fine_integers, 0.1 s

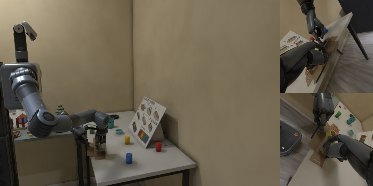R 438 -173 57, -1 -15 -99, 12 98 -15, 0, tips 35 78 94, 29 109 121, 6 41 65, -13 37 59. L 348 -34 40, 19 -3 -98, -76 63 -17, 0, tips 35 -77 95, 28 -100 124, 6 -41 65, -13 -38 59. Base. Camera 233 -1392 622, 35 92 -18, 93 -36 -1
43787,-17274,5750,1836,31270,-2323,0,3496,7755,9449,2940,10891,12116,560,4065,6456,-1301,3750,5937,34814,-3443,3956,-12826,26894,-1692,0,3491,-7692,9461,2849,-10010,12393,560,-4069,6488,-1302,-3750,5921,0,0,0

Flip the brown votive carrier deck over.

43555,-17401,4908,1706,31239,-2454,0,3517,7708,9391,2937,10859,12123,560,4067,6448,-1280,3755,5929,35139,-2811,6323,-13139,26978,-1340,0,3485,-7687,9456,2949,-10860,12091,560,-4028,6510,-1282,-3755,5913,10,0,-5
